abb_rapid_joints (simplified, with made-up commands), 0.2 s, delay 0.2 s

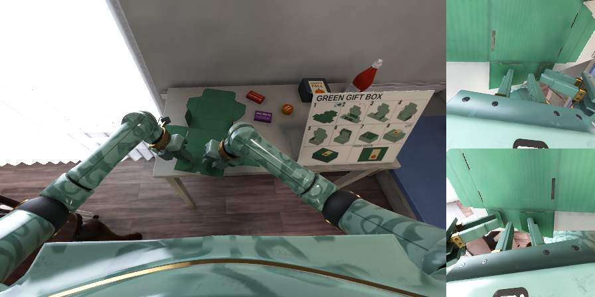R joints 32 12 -52 99 67 -92 89, 408 41 29, 7 50 -87, -11 -86 -50, 30. L joints 32 31 -39 98 96 -99 56, 426 119 29, -9 -50 -86, -18 -84 50, 30. Torso joints 295. Base. Camera 148 -2 583, 50 -1 -87, -2 -100 0
T_ROB_R: MoveAbsJ [32.4,12.4,-51.5,99.1,67.3,-91.5,88.9], v10, fine, tool0;
T_ROB_R: g_MoveTo 29.8;
T_ROB_L: MoveAbsJ [32.4,30.8,-39.4,97.8,95.6,-99.1,56.4], v10, fine, tool0;
T_ROB_L: g_MoveTo 29.5;
Set_torso [294.7];
Set_base [0.0,0.0,0.0];

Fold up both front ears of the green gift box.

T_ROB_R: MoveAbsJ [34.0,12.3,-52.6,100.9,68.9,-97.2,94.1], v50, fine, tool0;
T_ROB_R: g_MoveTo 30.1;
T_ROB_L: MoveAbsJ [35.0,32.1,-41.8,100.9,95.2,-102.5,62.6], v80, fine, tool0;
T_ROB_L: g_MoveTo 29.7;
